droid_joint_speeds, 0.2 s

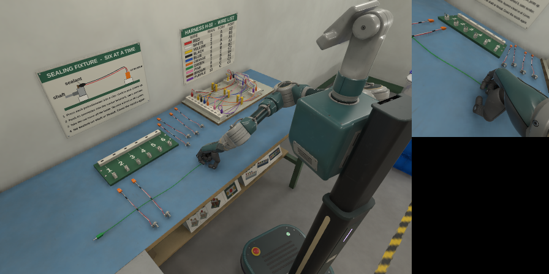R joints 70 -5 -104 102 30 -68 98, 342 295 796, -13 23 -97, 88 47 0, 9, tips 17 30 106, 18 64 108, 7 44 74, -10 40 66, -22 39 60. Torso joints 648. Base. Camera -333 630 1608, 68 -34 -65, -45 -89 -1

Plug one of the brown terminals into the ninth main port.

[-0.01, 0.00, 0.00, 0.00, -0.01, 0.00, 0.00, 0.91, 0.000, 0.000, 0.000, -0.007, -0.003, 0.002, 0.000, 0.000, 0.000, 0.000, 0.000, 0.000, 0.000, 0.000, 0.000, 0.000, 0.000, 0.000, 0.00]
